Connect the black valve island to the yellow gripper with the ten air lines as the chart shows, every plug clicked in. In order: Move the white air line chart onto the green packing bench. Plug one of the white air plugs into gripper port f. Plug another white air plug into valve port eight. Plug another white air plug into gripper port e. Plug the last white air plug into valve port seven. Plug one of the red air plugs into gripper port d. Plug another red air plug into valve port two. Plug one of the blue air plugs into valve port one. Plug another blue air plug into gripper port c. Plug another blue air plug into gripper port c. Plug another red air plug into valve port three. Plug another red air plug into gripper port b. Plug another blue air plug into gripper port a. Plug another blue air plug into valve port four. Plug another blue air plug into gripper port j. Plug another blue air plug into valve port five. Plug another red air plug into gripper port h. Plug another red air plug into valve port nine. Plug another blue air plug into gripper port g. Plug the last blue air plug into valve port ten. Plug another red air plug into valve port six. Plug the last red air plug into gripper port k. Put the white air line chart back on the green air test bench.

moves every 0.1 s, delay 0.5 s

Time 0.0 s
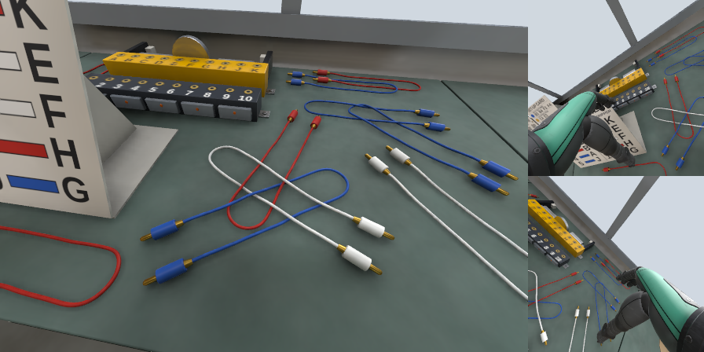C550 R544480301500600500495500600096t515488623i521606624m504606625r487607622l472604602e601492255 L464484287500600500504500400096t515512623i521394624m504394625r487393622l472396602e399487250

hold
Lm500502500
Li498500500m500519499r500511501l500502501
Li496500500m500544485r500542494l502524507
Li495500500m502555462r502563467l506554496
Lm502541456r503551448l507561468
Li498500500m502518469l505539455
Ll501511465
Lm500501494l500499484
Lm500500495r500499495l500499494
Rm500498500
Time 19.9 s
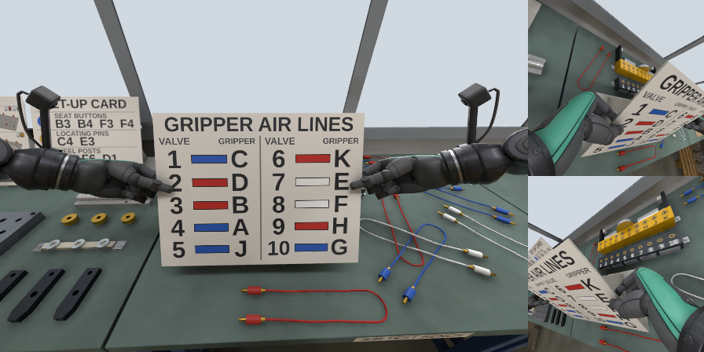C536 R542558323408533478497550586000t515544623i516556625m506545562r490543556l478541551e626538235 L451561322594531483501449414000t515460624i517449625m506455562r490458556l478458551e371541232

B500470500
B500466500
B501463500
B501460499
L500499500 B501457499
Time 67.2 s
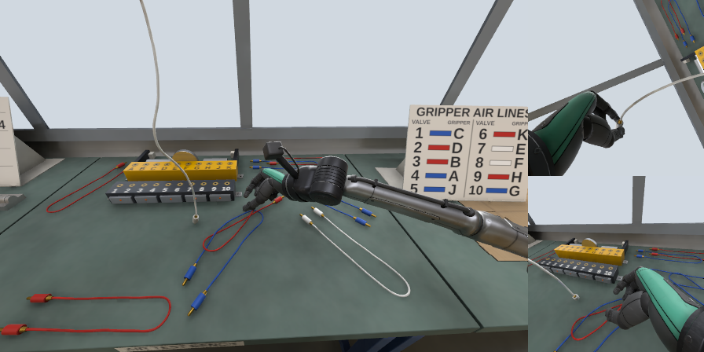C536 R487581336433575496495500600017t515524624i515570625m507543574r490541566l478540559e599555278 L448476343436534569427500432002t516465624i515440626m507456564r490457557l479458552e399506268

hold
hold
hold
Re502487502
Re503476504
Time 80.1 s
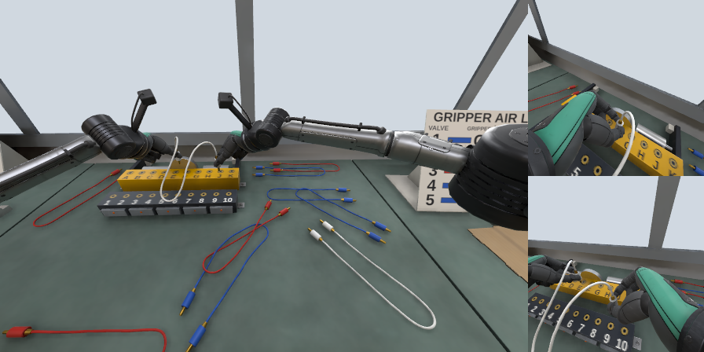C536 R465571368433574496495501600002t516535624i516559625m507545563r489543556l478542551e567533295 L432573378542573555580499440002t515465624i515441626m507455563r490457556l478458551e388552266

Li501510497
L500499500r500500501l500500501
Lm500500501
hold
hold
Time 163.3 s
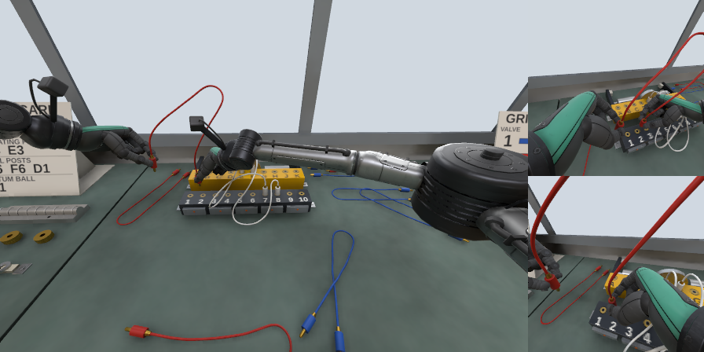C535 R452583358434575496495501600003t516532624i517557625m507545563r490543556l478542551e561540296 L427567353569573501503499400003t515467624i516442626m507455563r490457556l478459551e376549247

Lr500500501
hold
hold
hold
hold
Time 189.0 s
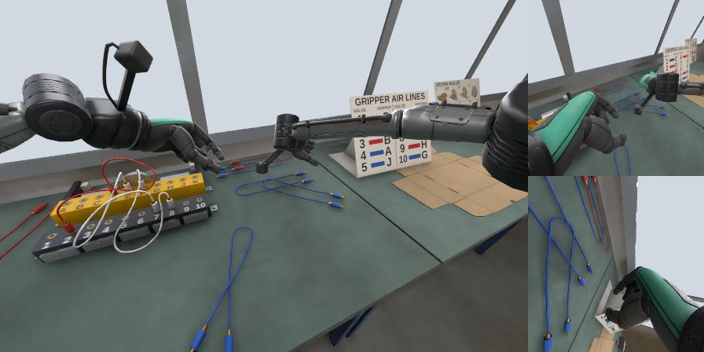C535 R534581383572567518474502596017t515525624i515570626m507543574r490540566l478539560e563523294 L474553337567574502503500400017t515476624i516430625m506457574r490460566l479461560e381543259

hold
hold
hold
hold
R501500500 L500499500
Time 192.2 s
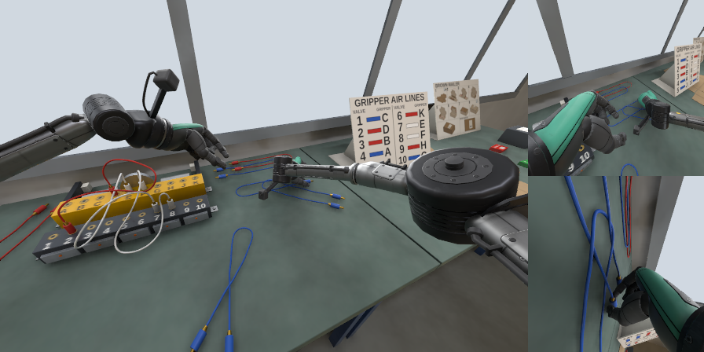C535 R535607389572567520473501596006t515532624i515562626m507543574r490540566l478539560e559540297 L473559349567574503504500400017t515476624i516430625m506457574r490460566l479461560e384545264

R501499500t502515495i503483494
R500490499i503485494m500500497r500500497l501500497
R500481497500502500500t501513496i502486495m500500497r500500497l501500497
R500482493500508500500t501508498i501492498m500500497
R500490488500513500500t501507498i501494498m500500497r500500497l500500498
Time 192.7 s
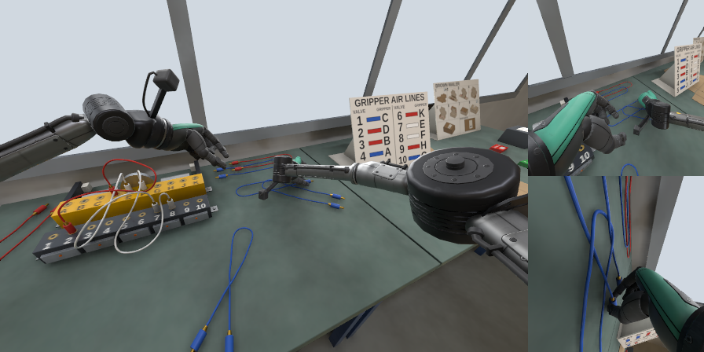C535 R535607389572567520472501596002t515534624i515560626m506543573r490540566l479539559e559540297 L473559349567574503504500400017t515476624i516430625m506457574r490460566l479461560e384545264

R499497486500516500500t501508498i501492498m500500497l500500498
R499500485500518500500t501509497i502490496m500500497r500501497
R500501484500518500500t501511497i502489496m500500497l500501498
R500502484500518499500t501513496i502487495r500501498
R500501484500518499500t502514495i502486495m500501498
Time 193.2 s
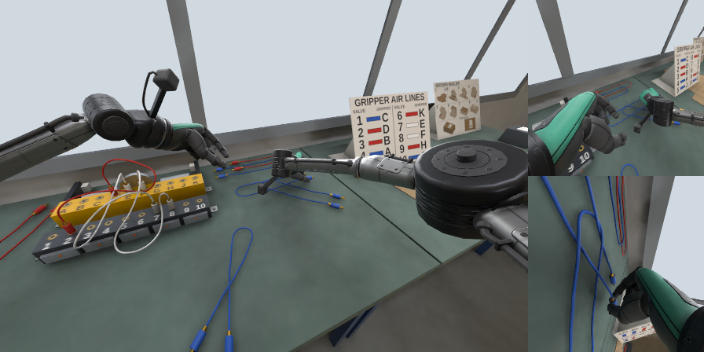C535 R535601388572567516477501597002t515534624i516559625m507544569r490540561l479539555e559538296 L473559349567574503504500400017t515476624i516430625m506457574r490460566l479461560e384545264

R500502485500517500500t502516495i502485495r500501499l500501499e480505499
R501506488500514500500t501513496i502487496
R501510492500509500500t501514495i502485495r499501499l500501499
R500513496499505500500t501513496i502487495m500500499r499501499
R500512498t501508498i501491497
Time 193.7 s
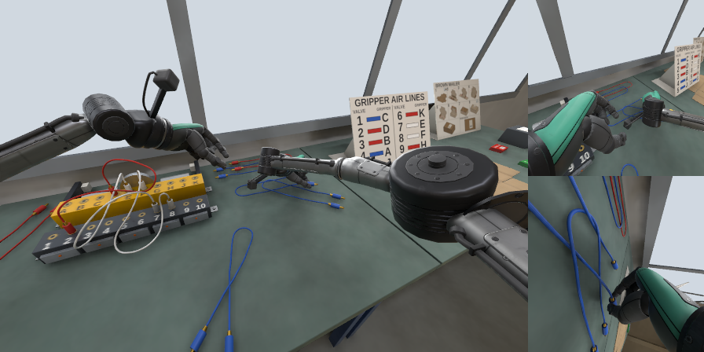C535 R535601378574567491512501599002t515534624i516559625m507544564r490541557l479540552e549541297 L473559349567574503504500400017t515476624i516430625m506457574r490460566l479461560e384545264

R500507499t501506499i501493498
R500502500t501507498m500500501l500500501
Rt501509497i501492497
R500502500500499500500t501511497i501490497
Rt501512496i502488496l501500500
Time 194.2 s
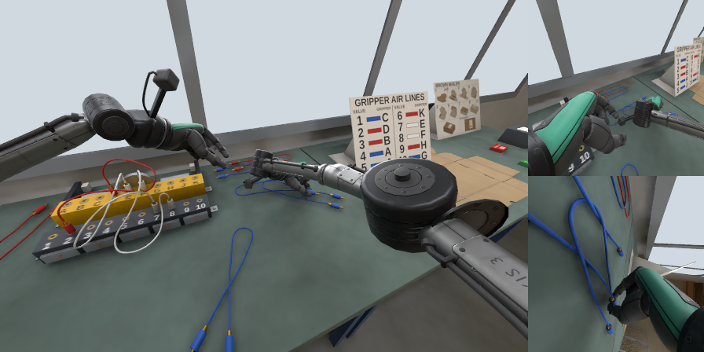C535 R535605373571567477530501595002t515535624i516559626m507545563r490542556l478541551e543545296 L473559349567574503504500400017t515476624i516430625m506457574r490460566l479461560e384545264

Rt501514496i502487496m500500499
Rt501511497i502489497 L501500501
Rt501503499i501496499m500501500l499500500 L507500506
Rt500499500i500501500m500500501 L515500512
Rt500499500i500502500 L519500515
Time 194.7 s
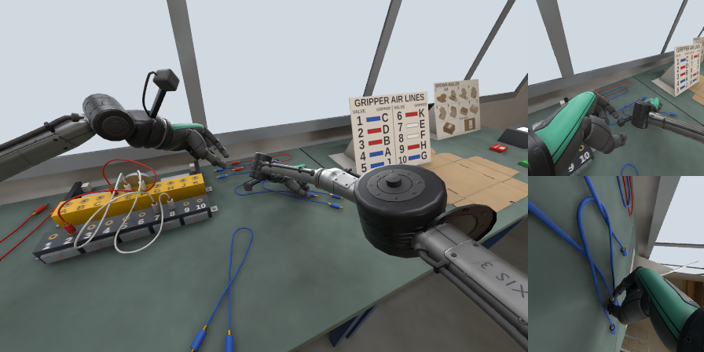C535 R535606373571567477530501595003t515534624i516559625m507545564r490543556l478541552e542546296 L473559349567574503504500400017t515476624i516430625m506457574r490460566l479461560e384545264

R501500501t500499500i500503500l501500500 L517499514
R501491500t500498500l501500500 L510499508
R505483500t500495500i499507500m500500501r500499502l501500501
R517483498500502500500t500493500i499508500m500498504r501497503l501499504 L500499500
R531490497500503500500m500498505r500498506l500499503
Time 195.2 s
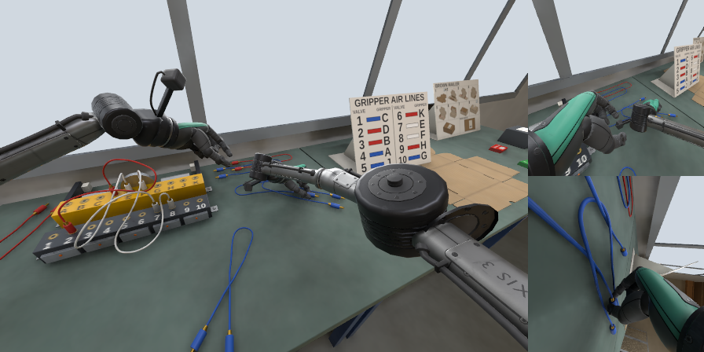C535 R535606373571566477530501595005t515532625i516559626m507545563r490543556l477541551e542546296 L477559352567574502504499400017t515476624i516430625m506457574r490460566l479461560e389546269

R541497497500504500500m500498505r500500504l501498505 L501500500500501500500
R542502497500504500500m499501506r500500503l500500503e532493499
R532508497500503500500r500500502l500500503e521497499
R519511498r500500502l500500502
R508512499m500500502r500500502
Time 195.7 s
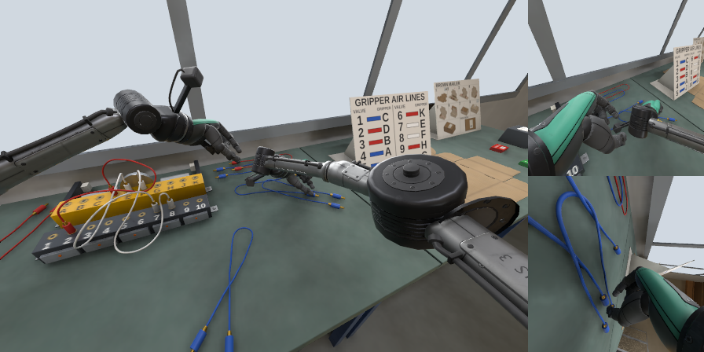C535 R540601372571566476531501595014t515527625i515568626m507543566r490540559l478541554e551542297 L481559355567574503504500400017t515476624i516430625m506457574r490460566l479461560e391546271

R502511499r500500502
R499507500r500500502l501500501
hold
Rt501500500l501499501
hold
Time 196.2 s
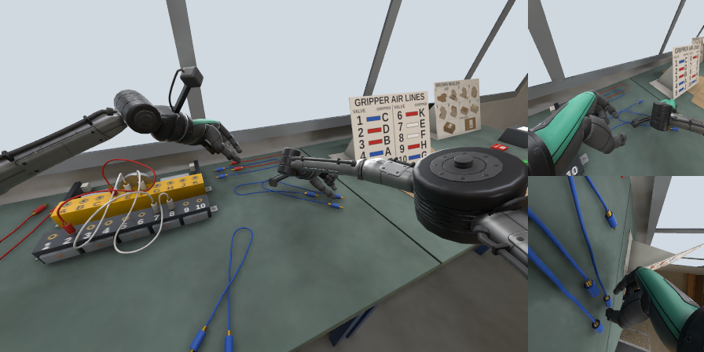C535 R556604371569567473536501593017t515525625i515570626m506544573r490540564l478540558e561541296 L481559355567574502503500400017t515476624i516430625m506457574r490460566l479461560e391546271

hold
Rt502500500i501499500
Rt501505500i500494500
R500500500
Rt501506500i501493500
Rt501505500i501493500
Rt501505500i501492500
Rt500505500i501492499
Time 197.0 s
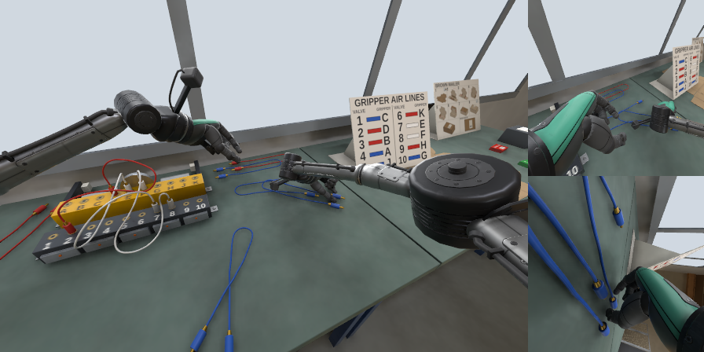C535 R556606371570566473536501593016t514525624i515569626m506543574r490540566l479539560e560542296 L481559355567574502503500400017t515476624i516430625m506457574r490460566l479461560e391546271

Rt500505500i501491499
Rt500501500i501494499
Rt501506498i502490497m500500499r500500499l500500499
Rt502513495i503485494m500500497r500500497l500500497
Rt502517494i503482493l501500497
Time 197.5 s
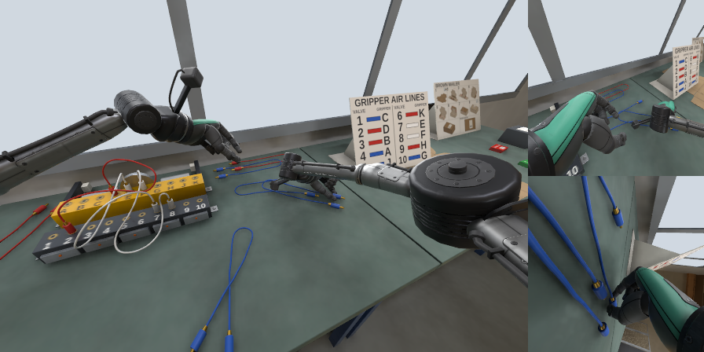C535 R556606371570566473536501593004t515533625i515561626m506543574r490540566l479539560e560542296 L481559355567574502503500400017t515476624i516430625m506457574r490460566l479461560e391546271

Rm500500497r500500497
Rm500500497r500500497l501501497
Rm500500497
Rm500500497r500500497l500500498
Rm500500497r500501497l500500498
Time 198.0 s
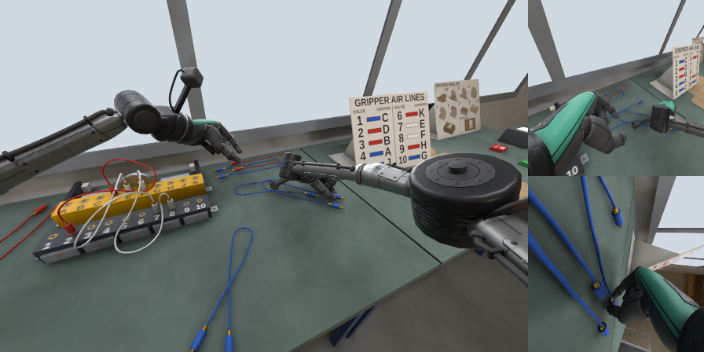C535 R556606371570566473536500593002t515534624i516558626m506543572r490540563l479539557e560542296 L481559355567574502503500400017t515476624i516430625m506457574r490460566l479461560e391546271

hold
Rm500500497r500501498l500501498
hold
Rm500500497r500501498
hold
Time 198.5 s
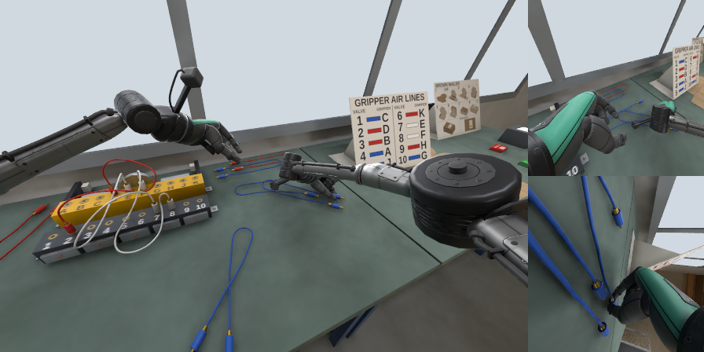C535 R556606371570566473536500593002t515534624i516558626m506544567r490540559l479539554e560542296 L481559355567574502503500400017t515476624i516430625m506457574r490460566l479461560e391546271

Rm500501498r499501499l500501499
hold
R500497499
R500491499
R497479499499498498500t502514495i503485495r500501499
R491468497499495496500t501509497i501490497 L500499499
R484461495499491493500t501508498i501492498r500501500
R479459494498487490500m500500501e500473498
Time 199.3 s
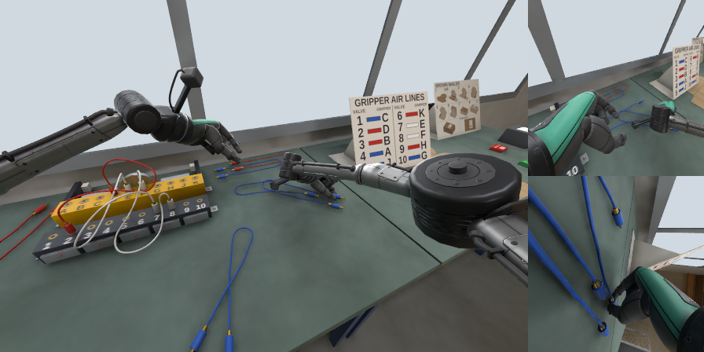C535 R556606371570566473536501593002t515534624i516558626m507545563r490542556l478541551e560542296 L481559355567574502503500400017t515476624i516430625m506457574r490460566l479461560e391546271

R476458493498485487500t502510498i502490497e497471497
R474458492498484486500t501508498i501491497e496474497
R474459492498483487500t501510497i502489496e497474496
R475458492498483487500t501511496i502488496 Le499496500
R476458492500484487500t501510497i502490497m500500499
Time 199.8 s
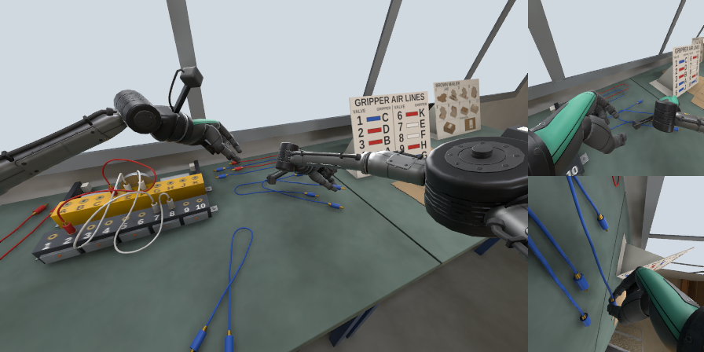C535 R552592370577561480526500597003t515533624i516559626m507545563r490543556l478541551e562532296 L481559355567574502503500400017t515476624i516430625m506457574r490460566l479461560e391546271

R476458492502485487500t501508498i501492498m500500499
R476458492503485488500t501509497i501491497m500500501
R477458492503485488500t501508498i501491497m500500501e500473489
R478458491503484488500r500500501l500500501e499472488
R478457491504484488500
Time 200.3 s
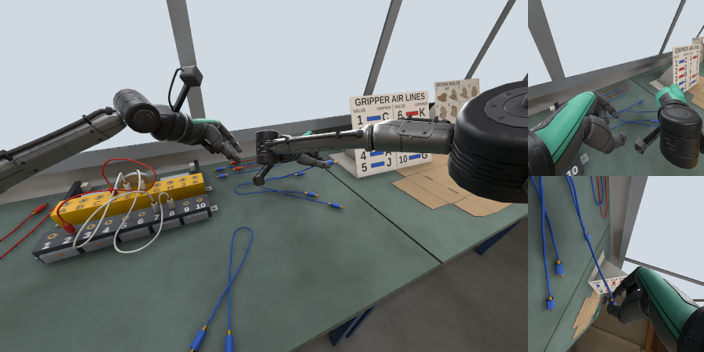C535 R539568367592539505494500600003t516533624i516558626m507545563r490543556l478541551e561517293 L481559355567574502503499400017t515476624i516430625m506457574r490460566l479461560e391545271

R478458492504485488500
R479458493504486489500
R481458493504487490500m500500501l501500500e504478485
R484458494504488491500e505478484
R486457495504489493500e506481485
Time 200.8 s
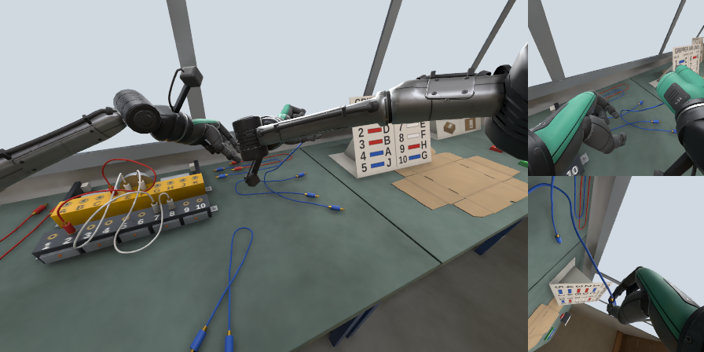C535 R528547364593519531468499595003t516533624i516558626m507545564r490543556l478541551e560506289 L481559355567574502503500400017t515476624i516430625m506457574r490460566l479461560e391545271

R489457495504491494500e507484486
R490458496504492495500e507487487
R491459497503493496500e506488487
R493460498502495497500e505489488
R495462498502496498500t500510497e504492492
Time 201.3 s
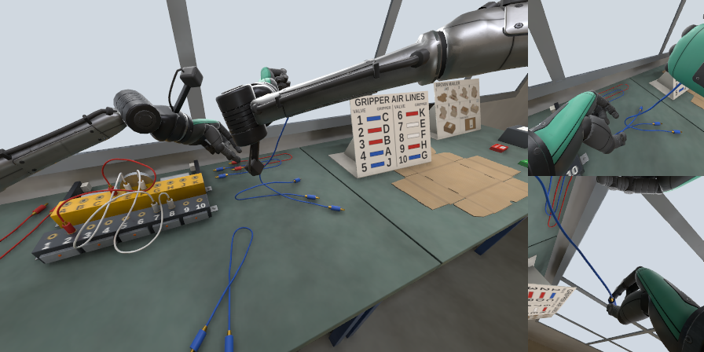C535 R516522361582497557443501582003t516533625i516558626m507545564r490543557l478541552e563493280 L481559355567574502503500400017t515476624i516430625m506457574r490460566l479461560e391545271

R498464498e506499498
R500466499t500511497i501490497m500500499r500500499e505501500
R501468501t501509497i502491497l500500499e501498497
R500466500e498494494
R499466499t501510497i502490497e497494494
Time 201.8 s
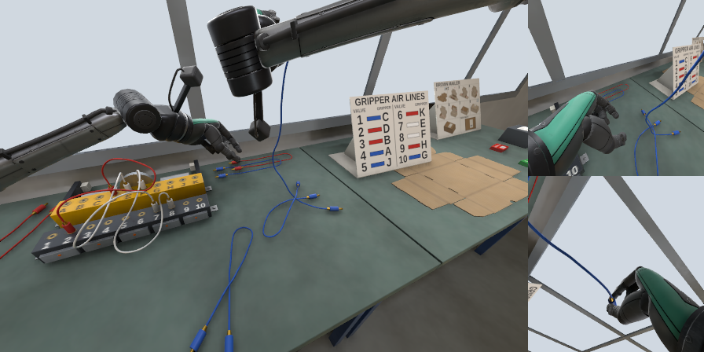C535 R510499360574487566433502575003t516533625i516558626m507545565r490543557l478541552e566487274 L481559355567574502503499400017t515476624i516430625m506457574r490460566l479461560e391545271

R500466499t501512496i501489496e496495495
R500466499t501513496i501487496m500500499e497500501
R500467500t501515496i502485495e496501502
R501467501t502516495i503484494
R500466500t502517495i503483494
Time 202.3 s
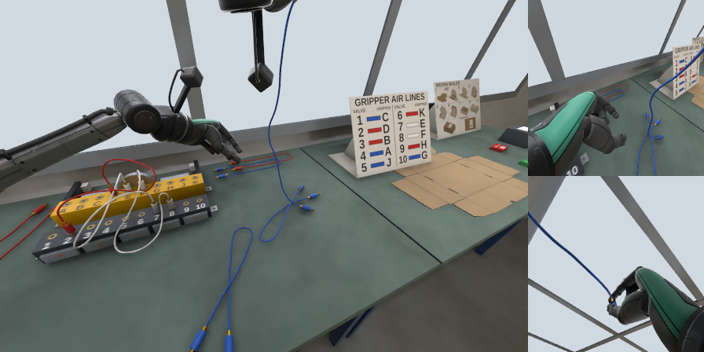C535 R510481360573487567432501574003t515533624i516558626m507545564r490543556l478541551e566485272 L481559355567574502503499400017t515476624i516430625m506457574r490460566l479461560e391545271

R500465498
R500466499
R500468499e488499501
R500470500e488500502
R500475501
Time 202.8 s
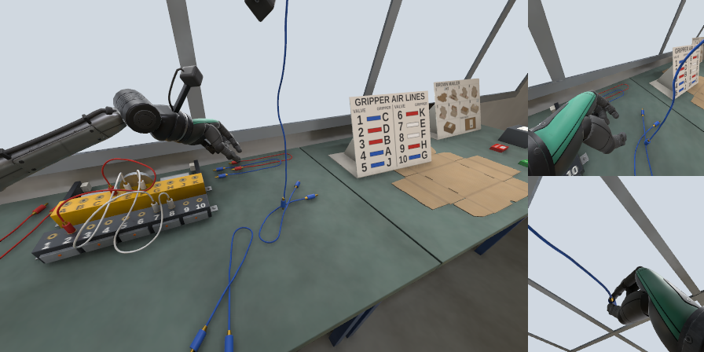C535 R510463360573487567432501574002t515534624i516558626m507545563r490543556l478541551e562484271 L481559355567574502503499400017t515476624i516430625m506457574r490460566l479461560e391545271

R500482500
R500490499
R500495499t501514495i502485494r500501499
Rt500509497i501490497
Rt500508497i501492497
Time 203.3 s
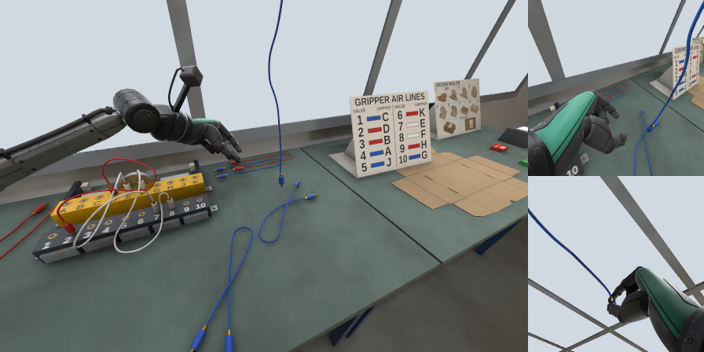C535 R510446360573487567432501574002t516534624i516558626m507545563r490543556l478541551e556483271 L481559355567574502503500400017t515476624i516430625m506457574r490460566l479461560e391545271

Rm500500501r500499501
Rt501508498
Rl501500501
hold
hold
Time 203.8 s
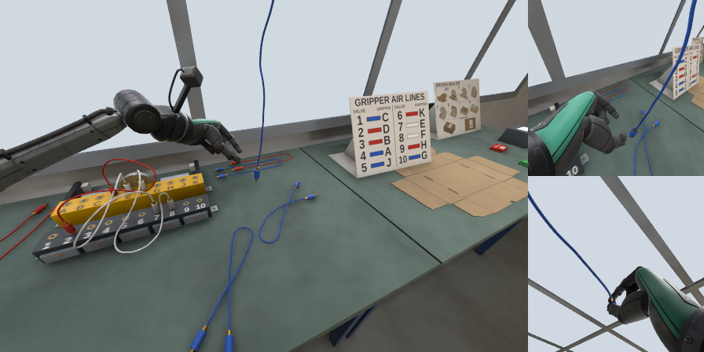C535 R510442360573487567432501573003t515534624i516558626m507545563r490543556l478541551e555482271 L481559355567574502503500400017t515476624i516430625m506457574r490460566l479461560e391545271

hold
hold
hold
hold
hold
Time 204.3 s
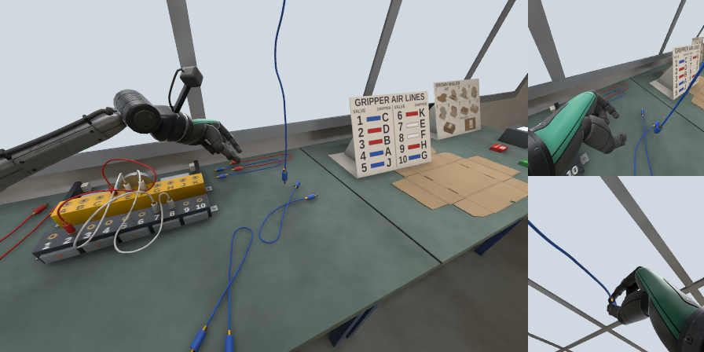C535 R509442360573487567432501573003t515533624i516558626m507545564r490542557l479541552e555482271 L481559355567574502503500400017t515476624i516430625m506457574r490460566l479461560e391545271

hold
hold
hold
hold
hold
